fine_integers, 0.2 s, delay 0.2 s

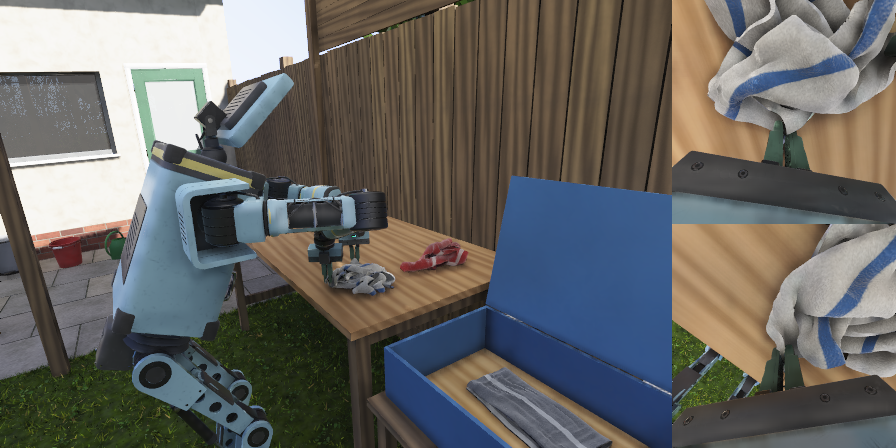R 413 -47 238, 5 7 -100, 80 -60 0, 4. L 561 15 238, -4 -8 -100, -88 47 0, 5. Base. Camera -129 -1114 776, 46 84 -28, 87 -50 -6
41293,-4663,23840,-27702,-13918,-1190,444,56133,1466,23771,15774,-26211,766,506,0,0,0

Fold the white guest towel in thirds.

41527,-5193,27873,-27472,-14379,-1129,416,55760,1986,28081,16147,-25978,667,443,-10,-11,1
